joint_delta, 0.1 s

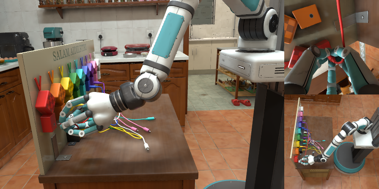R joints -37 55 93 53 -44 -136, 736 341 934, 92 0 -39, -13 95 -29, 5, tips 0 -11 146, 8 -3 144, 5 8 144, -6 10 147, -16 -4 145. Torso joints 722. Base. Camera 515 908 1184, 1 -96 -28, -100 0 -4

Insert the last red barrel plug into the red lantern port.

R501500498498502503536t500532473i462513460m477468461r526463455l538512464 B500500500
